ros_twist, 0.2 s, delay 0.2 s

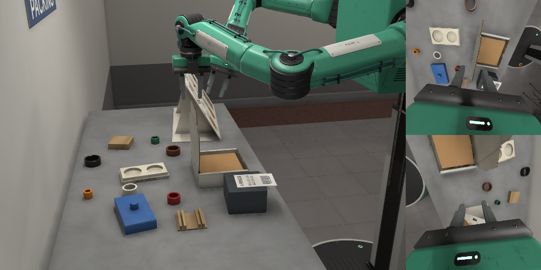R 565 -200 1028, 34 12 -93, 94 -2 34, 40. L 674 -4 1085, 1 1 -100, -100 0 -1, 40. Base. Camera 841 1317 1494, -14 -92 -38, -99 16 -2

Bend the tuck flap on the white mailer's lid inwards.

right_twist: {linear: {x: 0.000, y: 0.000, z: 0.000}, angular: {x: 0.00, y: 0.00, z: 0.00}}
right_gripper: {position: 0.040}
left_twist: {linear: {x: -0.024, y: -0.017, z: -0.073}, angular: {x: 0.00, y: 0.00, z: -0.02}}
left_gripper: {position: 0.040}
cmd_vel: {linear: {x: 0.000, y: 0.000}, angular: {z: 0.00}}
